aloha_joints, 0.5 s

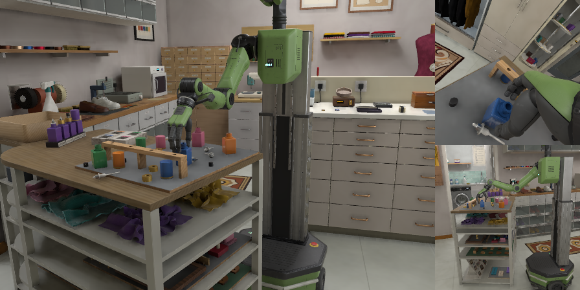R joints 46 0 65 -74 -1, 715 -153 958, 0 -1 -100, 100 1 0, 62, tips 15 9 124, 24 85 125, 6 86 125, -10 40 66. Torso joints 750. Base. Camera 1794 475 1260, -88 -41 -24, -41 91 -2
[0.803, -0.003, 1.134, -1.289, -0.014, 0.65, 0.015, 0.009, 0.124, 0.024, 0.085, 0.125, 0.006, 0.086, 0.125, -0.010, 0.040, 0.066, 0.750, 0.000, 0.000, 0.000]

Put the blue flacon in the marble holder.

[0.786, -0.005, 1.097, -1.233, -0.013, 0.64, 0.015, 0.009, 0.124, 0.024, 0.085, 0.125, 0.006, 0.086, 0.125, -0.010, 0.040, 0.066, 0.750, 0.000, 0.000, 0.000]
